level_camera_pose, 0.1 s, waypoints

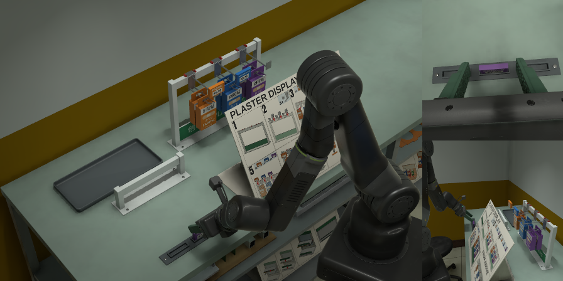R -37 1289 1118, -44 73 53, 77 0 64, 64. Base. Camera 1363, -1 67 74, 100 2 0
R491822530456573553577500564064 B500500500

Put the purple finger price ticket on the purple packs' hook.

R489830532456572554577501563064
